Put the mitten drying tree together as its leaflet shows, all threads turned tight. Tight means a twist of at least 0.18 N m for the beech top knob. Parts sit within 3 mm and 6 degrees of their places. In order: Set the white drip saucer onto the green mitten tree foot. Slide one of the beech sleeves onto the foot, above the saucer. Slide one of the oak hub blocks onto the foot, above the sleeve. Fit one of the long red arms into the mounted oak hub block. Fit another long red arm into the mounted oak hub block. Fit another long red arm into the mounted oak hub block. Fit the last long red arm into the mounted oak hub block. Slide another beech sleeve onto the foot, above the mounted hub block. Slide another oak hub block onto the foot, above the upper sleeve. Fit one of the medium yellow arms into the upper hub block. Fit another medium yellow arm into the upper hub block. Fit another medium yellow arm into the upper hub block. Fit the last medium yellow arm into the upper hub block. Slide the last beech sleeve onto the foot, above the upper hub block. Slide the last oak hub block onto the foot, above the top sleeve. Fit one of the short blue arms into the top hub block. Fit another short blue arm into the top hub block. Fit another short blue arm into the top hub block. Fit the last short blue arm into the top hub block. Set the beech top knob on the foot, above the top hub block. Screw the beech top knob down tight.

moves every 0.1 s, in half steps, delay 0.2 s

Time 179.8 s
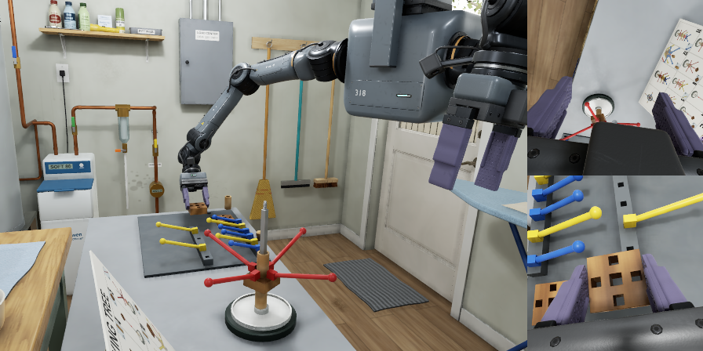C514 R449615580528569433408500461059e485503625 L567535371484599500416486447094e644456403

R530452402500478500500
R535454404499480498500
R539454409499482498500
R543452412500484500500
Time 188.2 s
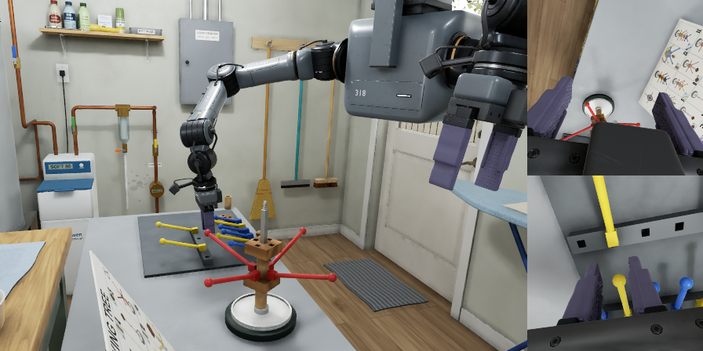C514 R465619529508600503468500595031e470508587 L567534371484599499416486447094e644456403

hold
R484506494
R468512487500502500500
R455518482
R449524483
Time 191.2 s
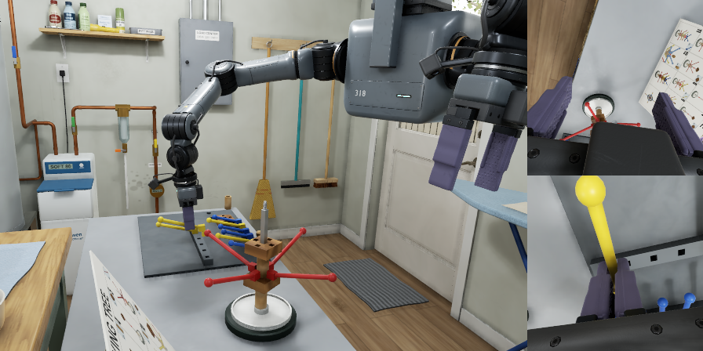C514 R453609518508600501477500597008e468504578 L567534371484599499416486448094e644456403

R528438414499530503500
R528442414499530503500e500472439
R529444411501530502500e503456427
R529444409501532502500e508442418
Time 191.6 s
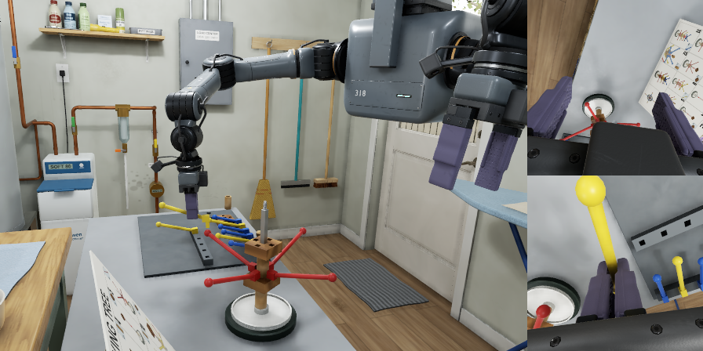C514 R459595499506600500499500600008e468500566 L567534371484599499416486448094e644456403

R529446411502532504500e515438413 Le500498500
R530448409502532504500e523444412
R531456406501534502500e531454410
R531460404501534502500e536472413
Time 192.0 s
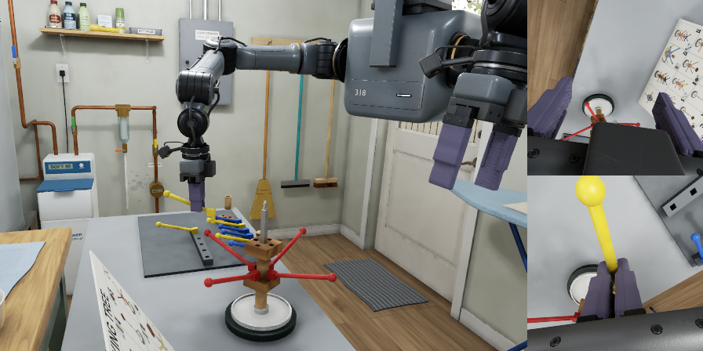C514 R466583479503600499523500597008e471487547 L567534371484599499416486447094e644456403

R531464404502534504500e548478408
R533470403502534504500e556482407
R535480409500532504500e559494414
R539496424501526502500
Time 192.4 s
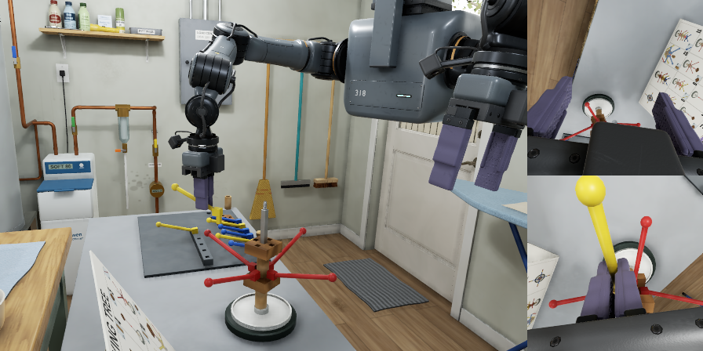C514 R473575458501600500548500588008e482482527 L567534371484599499416486448094e644456403

R539512453501516502500
R531522480
R515518496498502501500
hold
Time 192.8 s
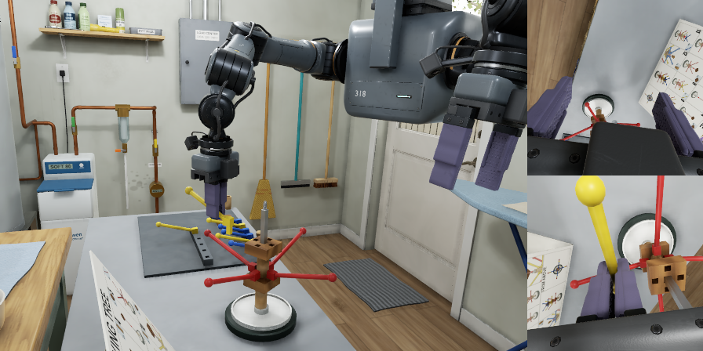C514 R481576447500600500559500581008e490484516 L567534371484599499416486448094e644456403

hold
hold
R513502516
R527504532502500499500
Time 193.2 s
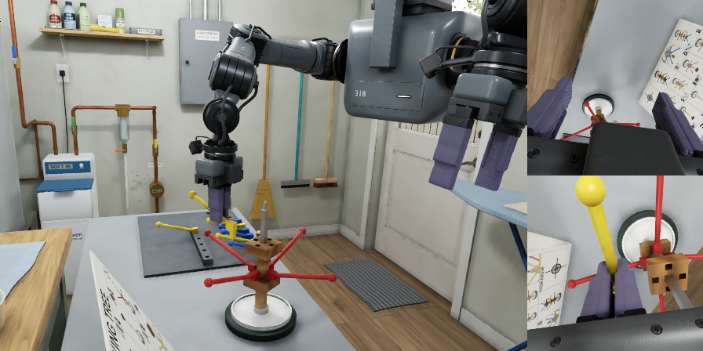C514 R481577446500600500559501580008e490485516 L567534371484599499416486448094e644456403

R538504547
R545508555e467480545
R542514552499500498500e475482537
R532520539
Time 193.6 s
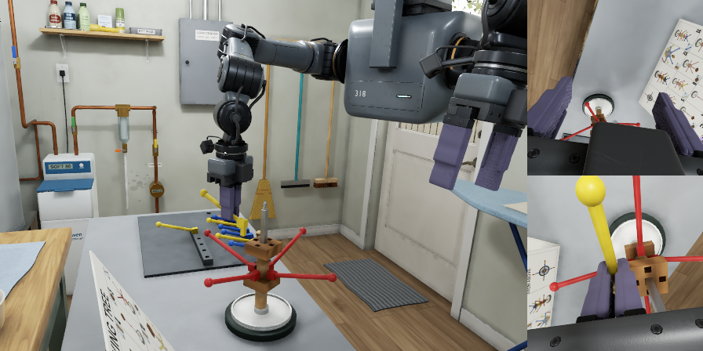C514 R489578456500600500560500580008e483483524 L567534371484599499416486448094e644456403

R516524522
R505522507502500499500
R500518500
R500516500
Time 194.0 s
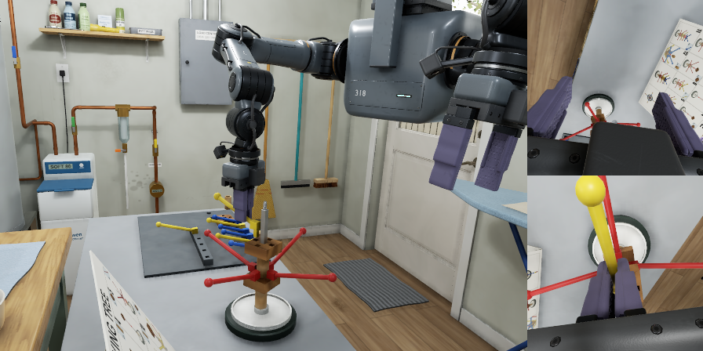C514 R493583461500600500560500580008e481484527 L567534371484599499416486447094e644456403

hold
hold
hold
R500508500
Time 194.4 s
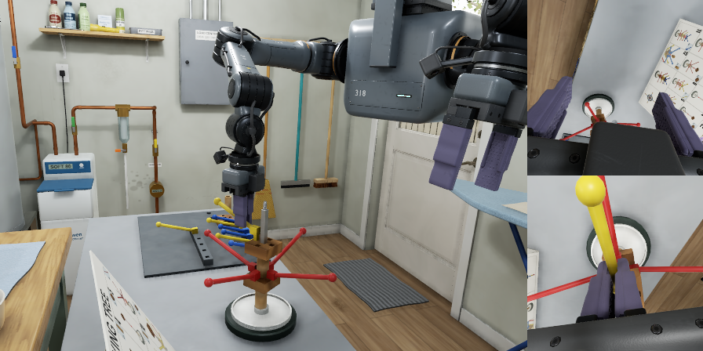C514 R493585461501600501560499580008e481485527 L567534371484599499416486448094e644456403

R500514500
R500516500
R500514500500500500518
R500510500
hold
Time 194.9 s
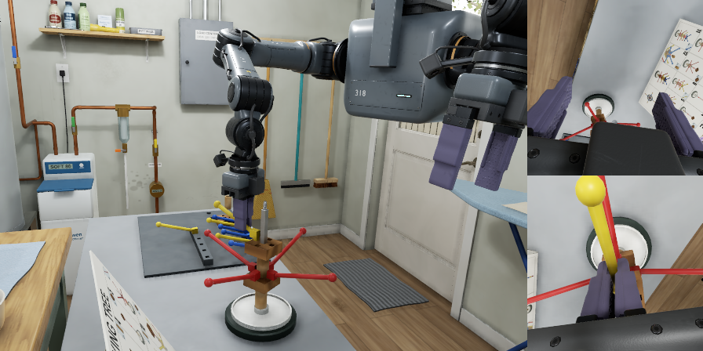C514 R493588461501600500560499580008e482487526 L567534371484599499416486448094e644456403

hold
hold
hold
hold
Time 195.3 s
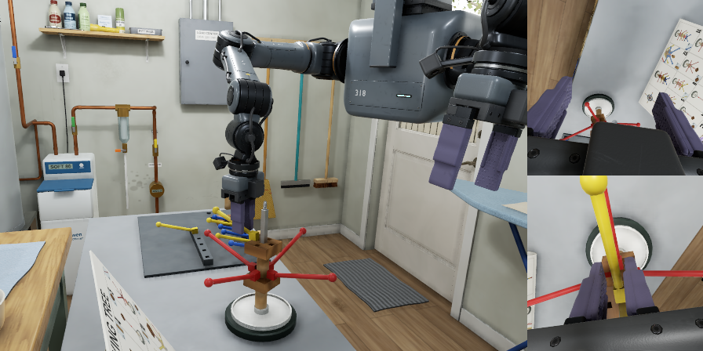C514 R493589461501600501560499580026e482488526 L567534371484599499416486448094e644456403

hold
R498480501
R495456504
R481438517500504500500
R466432532498510501506
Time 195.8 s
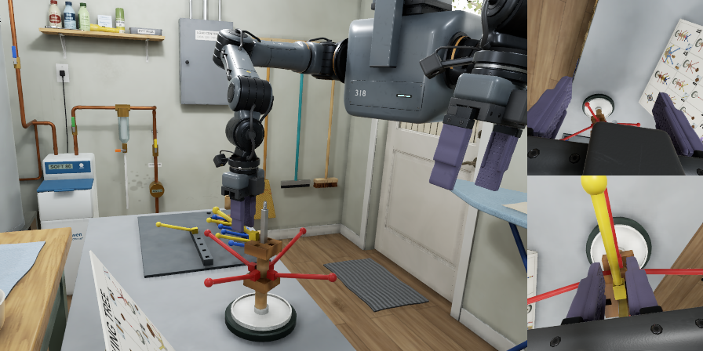C514 R493584462501600500559499580026e481485527 L567534371484599499416486448094e644456403

R456450556499528503500e469456565
R454480576500548504500e470466572
R455504582500556504500e470488576
R455516582498558505500e472504577
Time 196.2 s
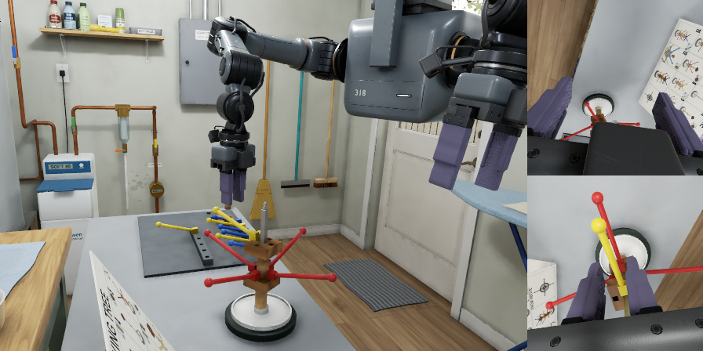C514 R484574473498600499575502566032e475477541 L567534371484599499416486448094e644456403

R457522584500560504500e475518574
R457528584501560506500e480522570
R457534584501558506500e486522563
R457538584502558506500
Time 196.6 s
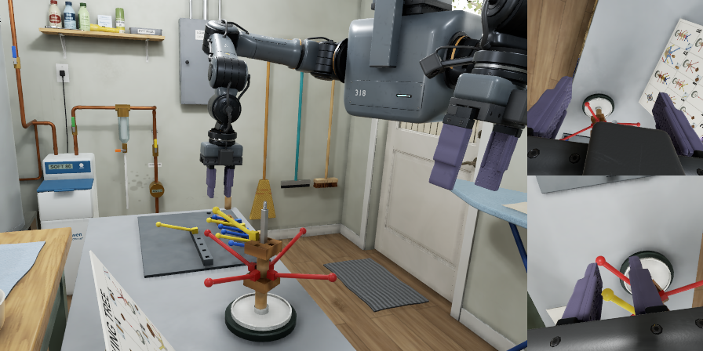C514 R474578491494600500596506526032e469479557 L567534371484599499416486448094e644456403

R456538584502558506500
R458542585502558506500
R460544585504558505500
R457546584504558505500e500524550
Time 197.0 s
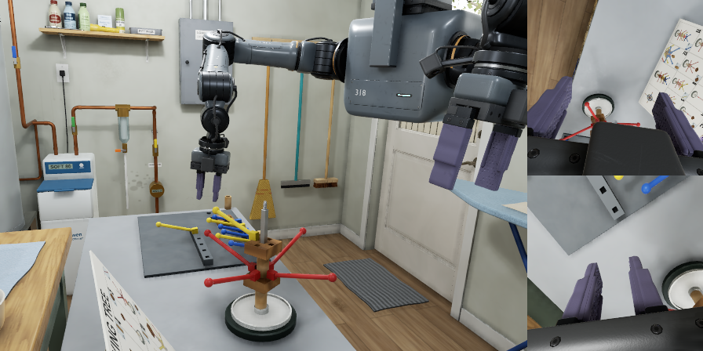C514 R465587510491599505598510482032e467485571 L567534371484599499416486448094e644456403

R457546584504558505500e502520545
R458546585503558503500
R460546585505558502500
R460548585505558502500
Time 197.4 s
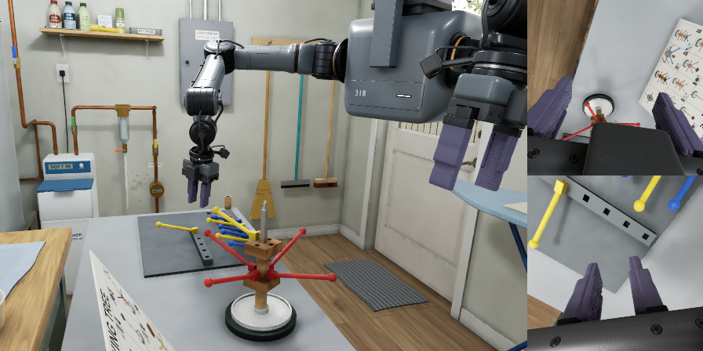C514 R456597529492599512580513441032e467491582 L567534371484599499416486448094e644456403

R461546582505558502500
R462548584507556501500
R466552573505550502500
R473558559503542501500
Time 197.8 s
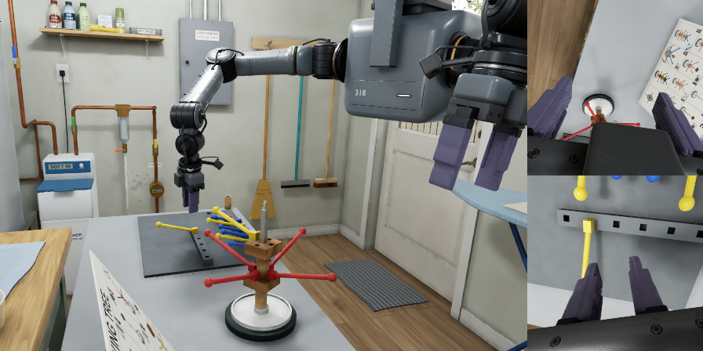C514 R447608547498598519547518414032e469497589 L567534371484599499416486448094e644456403

R483554538503526501500
R491542515503512501500
R498522501
R500508500
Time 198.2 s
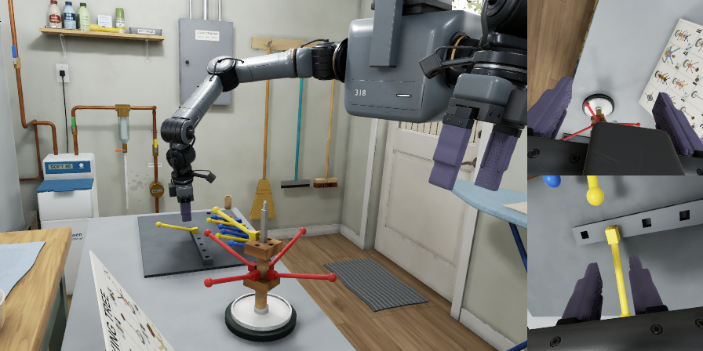C514 R443620556502598522526520406032e469503589 L567534371484599499416486447094e644456403

hold
hold
R499512503
R501528506
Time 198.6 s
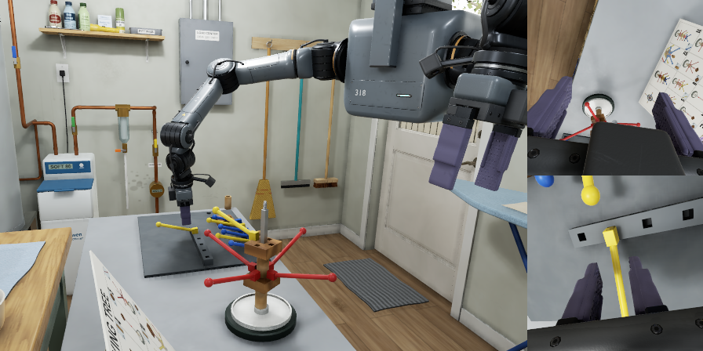C514 R443621556502598522527520406032e470504589 L567534371484599499416486448094e644456403

R503534507
R501534506
R499530507
R502524506
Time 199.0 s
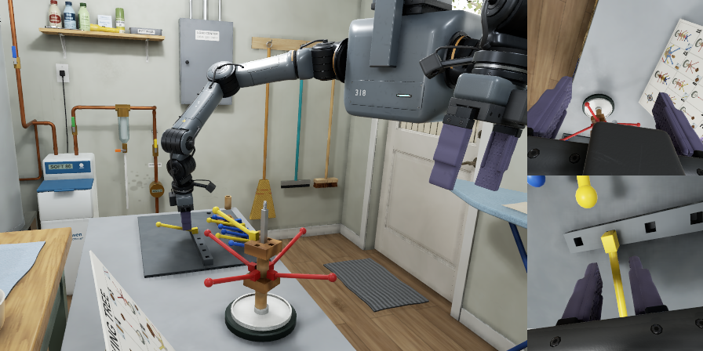C514 R443627558502598522527520406032e470508587 L567534371484599499416486448094e644456403

R502514504
hold
hold
R499498498498502501468
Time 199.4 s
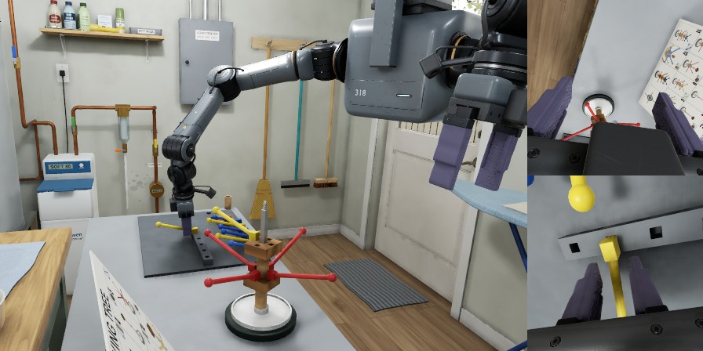C514 R443630559502598522527520406032e470510586 L567534371484599499416486448094e644456403

hold
R500500500500500500500
hold
hold
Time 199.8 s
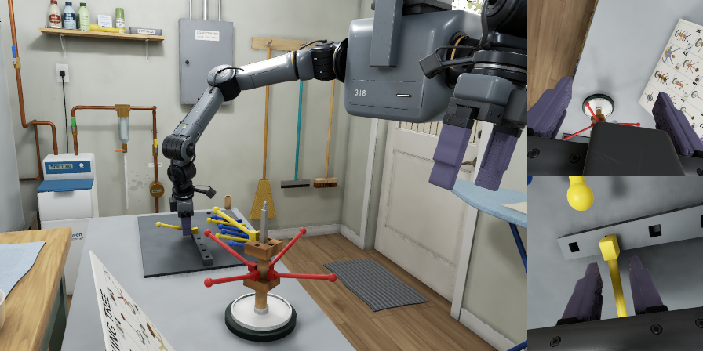C514 R443630558502598521526520405019e470510587 L567534371484599499416486448094e644456403

hold
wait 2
R500488500
R498476501e495480504
R497470499
